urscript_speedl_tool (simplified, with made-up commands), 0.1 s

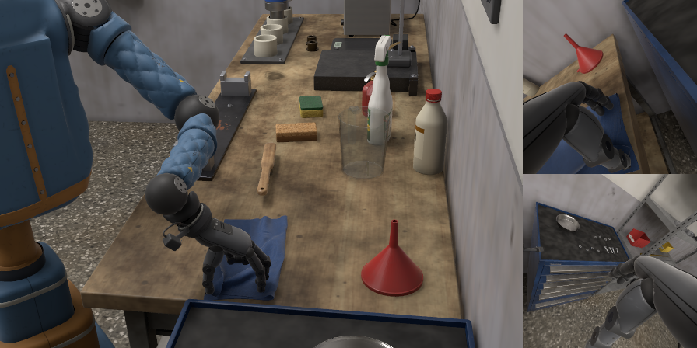R -459 380 917, 0 100 0, 57 0 -82, 96, tips 17 -13 122, 29 106 123, 6 107 125, -18 107 121. L -85 759 1008, -1 100 1, -99 -1 -12, 76, tips 17 0 124, 28 -93 125, 6 -93 124, -13 -40 65. Camera 781, -2 47 88, 100 5 0

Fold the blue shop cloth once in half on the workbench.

right: speedl(in_tool([0.000, 0.000, 0.000, 0.00, 0.00, 0.00]), a=5)
right: rq_move(0)
right: set_thumb([0.000, 0.000, 0.000])
right: set_index([0.000, 0.000, 0.000])
right: set_middle([0.000, 0.000, 0.000])
right: set_ring([0.000, 0.000, 0.000])
left: speedl(in_tool([-0.003, 0.000, -0.039, 0.00, 0.00, 0.00]), a=5)
left: rq_move(101)
left: set_thumb([0.000, -0.033, 0.000])
left: set_index([0.000, 0.051, 0.000])
left: set_middle([0.000, 0.043, -0.001])
left: set_ring([0.000, 0.000, 0.000])
